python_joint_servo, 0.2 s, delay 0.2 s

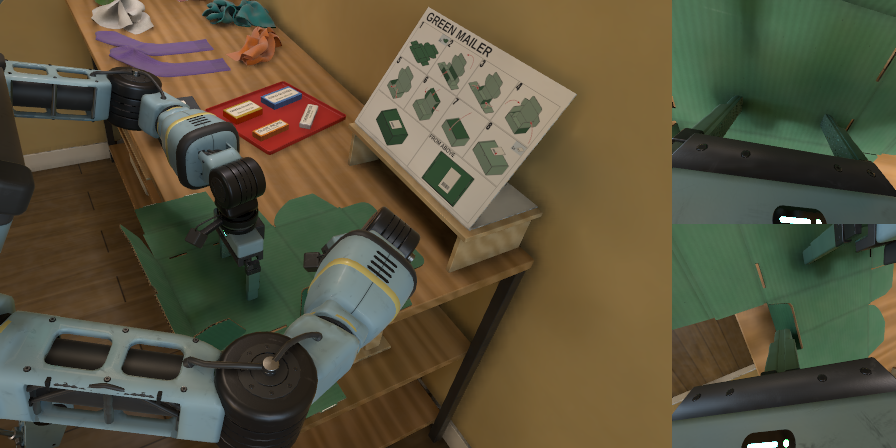R joints 109 36 -86 74 108 -79 33, 583 -179 68, -13 40 -91, 0 91 41, 0. L joints 104 8 -88 86 75 -89 80, 482 -26 15, 0 0 -100, -3 100 0, 110. Torso joints 389. Base. Camera 226 -678 747, 44 62 -65, 86 -49 12
right.servo_j([1.906, 0.636, -1.503, 1.286, 1.879, -1.376, 0.572])
right.gripper.move(0.000)
left.servo_j([1.807, 0.137, -1.538, 1.502, 1.314, -1.551, 1.398])
left.gripper.move(0.110)
torso.move(0.389)
base.move(0.000, 0.000, 0.000)

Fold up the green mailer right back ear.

right.servo_j([1.860, 0.421, -1.505, 1.014, 1.938, -1.492, 0.561])
left.servo_j([1.795, 0.128, -1.552, 1.486, 1.304, -1.541, 1.393])
